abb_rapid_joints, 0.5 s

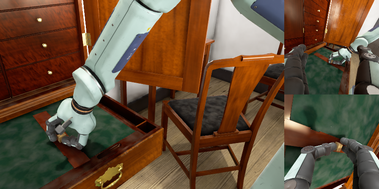R joints -47 66 -30 94 22 8 -10, 683 101 813, 46 15 -87, 83 27 48, 14, tips 0 4 166, 15 36 180, -15 45 182. L joints 43 45 14 81 29 95 -52, 672 331 1051, 37 -92 -7, -88 -38 30, 152, tips 0 92 177, 15 -91 178, -15 -91 178. Torso joints 500. Camera 114 333 1305, 62 -61 -49, -70 -71 1
T_ROB_R: MoveAbsJ [-47.4,66.0,-29.7,94.1,21.8,7.6,-9.7], vmax, fine, tool0;
T_ROB_R: g_MoveTo 14.3;
T_ROB_R: Set_thumb [0.0,3.8,166.2];
T_ROB_R: Set_index [15.2,36.0,179.7];
T_ROB_R: Set_middle [-15.2,45.3,182.0];
T_ROB_L: MoveAbsJ [43.5,44.7,14.1,81.1,29.1,95.2,-52.4], vmax, fine, tool0;
T_ROB_L: g_MoveTo 152.3;
T_ROB_L: Set_thumb [0.0,92.1,176.5];
T_ROB_L: Set_index [15.2,-90.6,178.0];
T_ROB_L: Set_middle [-15.2,-90.6,178.0];
Set_torso [499.7];

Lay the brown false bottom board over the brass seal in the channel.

T_ROB_R: g_MoveTo 23.7;
T_ROB_R: Set_thumb [0.0,3.6,166.0];
T_ROB_R: Set_index [15.2,47.2,179.7];
T_ROB_R: Set_middle [-15.2,53.4,180.9];
